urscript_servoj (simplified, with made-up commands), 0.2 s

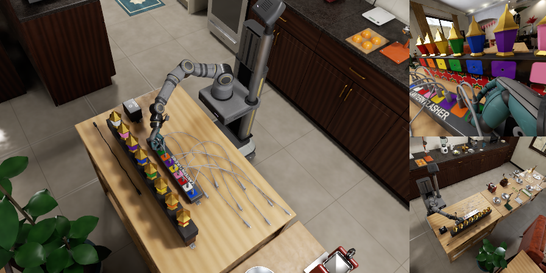R joints 26 66 67 67 -16 28 15, 646 239 63, -13 77 -62, 99 16 -1, 3, tips 15 27 91, 16 48 92, 5 38 53. Torso joints 415. Base. Camera 1065 1100 1444, -38 -47 -80, -82 57 5
servoj([0.4504, 1.1589, 1.1635, 1.1752, -0.2810, 0.4896, 0.2547])
rq_move(245)
set_thumb([0.015, 0.027, 0.091])
set_index([0.016, 0.048, 0.092])
set_middle([0.005, 0.038, 0.053])
set_torso([0.415])
set_base([0.000, 0.000, 0.0000])

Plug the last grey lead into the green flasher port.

servoj([0.4485, 1.1641, 1.1614, 1.1750, -0.2818, 0.4858, 0.2512])
rq_move(255)
set_thumb([0.015, 0.032, 0.088])
set_index([0.016, 0.043, 0.090])
set_middle([0.005, 0.038, 0.052])
